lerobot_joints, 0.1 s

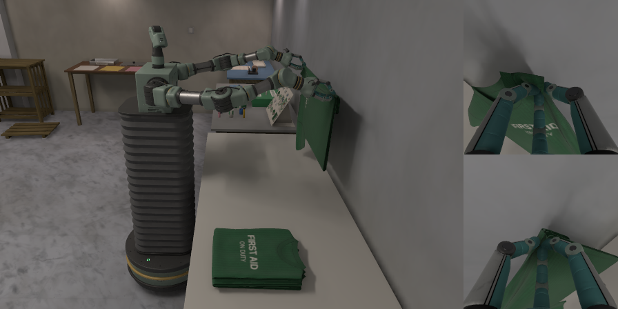R joints 93 30 -67 50 63 -48 -142, 862 -318 567, 95 1 -31, -31 -1 -95, 2, tips 0 -10 146, 5 6 144, -6 7 144. L joints 95 31 -73 50 64 -47 -139, 861 320 567, 95 0 -31, 31 0 95, 2, tips 0 10 146, 6 -7 145, -5 -7 145. Torso joints 500. Base. Camera 393 -1780 983, 2 90 -44, 100 -1 2
{"right_j1.pos": 93.3, "right_j2.pos": 29.7, "right_j3.pos": -67.5, "right_j4.pos": 49.7, "right_j5.pos": 62.8, "right_j6.pos": -48.3, "right_j7.pos": -142.1, "right_grip.pos": 1, "right_thumb_x.pos": 0.0, "right_thumb_y.pos": -9.9, "right_thumb_z.pos": 146.1, "right_index_x.pos": 5.4, "right_index_y.pos": 6.2, "right_index_z.pos": 144.2, "right_middle_x.pos": -5.7, "right_middle_y.pos": 6.8, "right_middle_z.pos": 144.4, "left_j1.pos": 95.3, "left_j2.pos": 30.6, "left_j3.pos": -73.0, "left_j4.pos": 50.2, "left_j5.pos": 64.4, "left_j6.pos": -47.0, "left_j7.pos": -139.1, "left_grip.pos": 2, "left_thumb_x.pos": 0.0, "left_thumb_y.pos": 9.8, "left_thumb_z.pos": 146.4, "left_index_x.pos": 5.7, "left_index_y.pos": -7.0, "left_index_z.pos": 144.7, "left_middle_x.pos": -5.4, "left_middle_y.pos": -6.8, "left_middle_z.pos": 144.9, "t1.pos": 499.8, "forward.pos": 0.0, "left.pos": 0.0, "turn_left.pos": 0.0}

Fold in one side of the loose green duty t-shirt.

{"right_j1.pos": 93.3, "right_j2.pos": 29.8, "right_j3.pos": -67.5, "right_j4.pos": 49.8, "right_j5.pos": 62.7, "right_j6.pos": -48.3, "right_j7.pos": -142.0, "right_grip.pos": 0, "right_thumb_x.pos": 0.0, "right_thumb_y.pos": 5.4, "right_thumb_z.pos": 137.2, "right_index_x.pos": 1.0, "right_index_y.pos": 0.2, "right_index_z.pos": 141.0, "right_middle_x.pos": -1.2, "right_middle_y.pos": 0.2, "right_middle_z.pos": 141.1, "left_j1.pos": 95.3, "left_j2.pos": 30.6, "left_j3.pos": -72.9, "left_j4.pos": 50.3, "left_j5.pos": 64.3, "left_j6.pos": -47.0, "left_j7.pos": -139.0, "left_grip.pos": 0, "left_thumb_x.pos": 0.0, "left_thumb_y.pos": -5.8, "left_thumb_z.pos": 137.5, "left_index_x.pos": 1.0, "left_index_y.pos": -0.2, "left_index_z.pos": 141.2, "left_middle_x.pos": -0.4, "left_middle_y.pos": -0.1, "left_middle_z.pos": 141.3, "t1.pos": 499.8, "forward.pos": 0.0, "left.pos": 0.0, "turn_left.pos": 0.0}
